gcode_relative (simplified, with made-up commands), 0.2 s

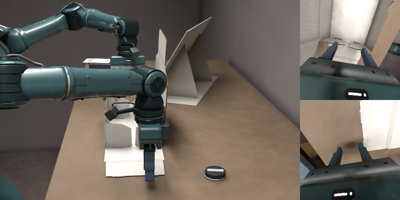R 527 -324 39, 0 -4 -100, 0 100 -4, 50. L 487 121 87, 0 -19 -98, -100 -1 0, 73. Base. Camera 477 -1212 500, 6 95 -31, 100 -6 0

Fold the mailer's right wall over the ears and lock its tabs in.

T1 G91 G1 X1.6 Y-1.8 Z-16.6
T2 G91 G1 X0.0 Y0.0 Z0.0 A0.0 B0.0 C0.0 S73.7
